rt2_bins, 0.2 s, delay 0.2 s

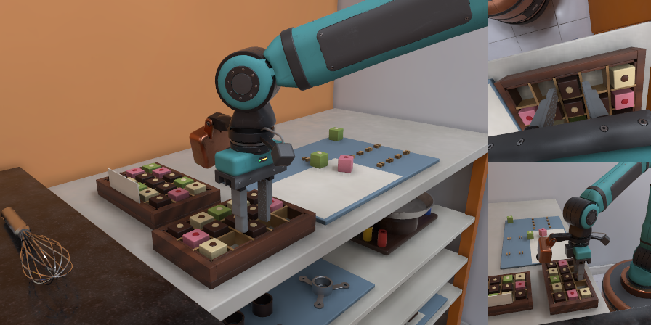R 451 443 57, 0 0 -100, -29 96 0, 41. Camera -91 720 371, 85 -41 -34, -45 -89 -3

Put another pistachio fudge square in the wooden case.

0 150 101 134 128 128 128 161
